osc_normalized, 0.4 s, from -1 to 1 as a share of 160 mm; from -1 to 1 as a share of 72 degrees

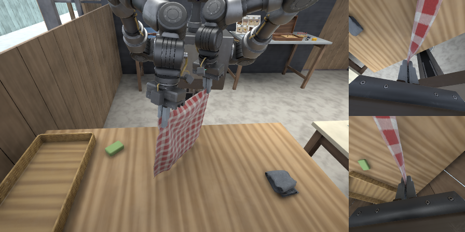R 549 -110 334, 16 -7 -98, 59 81 3, 2. L 321 55 333, -12 13 -98, -59 -81 -3, 2. Base. Camera 966 -69 683, -79 -1 -61, -4 100 3

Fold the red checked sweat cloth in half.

[0.162, 0.205, -0.293, 0.040, -0.026, 0.005, 0.99, 0.139, 0.219, -0.292, 0.047, -0.032, -0.003, 0.99, 0.000, 0.000, 0.000]
